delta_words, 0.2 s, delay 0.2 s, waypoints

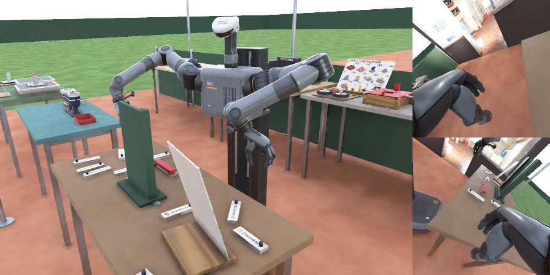R -444 514 1648, 0 100 0, 42 0 -91, 45, tips 16 16 124, 26 77 125, 6 77 125, -13 40 67. L 188 514 1127, 0 100 1, -96 0 29, 44, tips 17 -16 124, 26 -77 125, 6 -77 125, -13 -40 66. Base. Camera 612, -1 34 94, 100 3 0

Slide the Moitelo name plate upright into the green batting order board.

R left 6 down 5 near 18 tipaway 0 open 1t500500500i500500500m500500500r500500499 L left 14 down 2 near 7 tipaway 0 close 9t500495500i500505500m500506500r500500499 B499500500
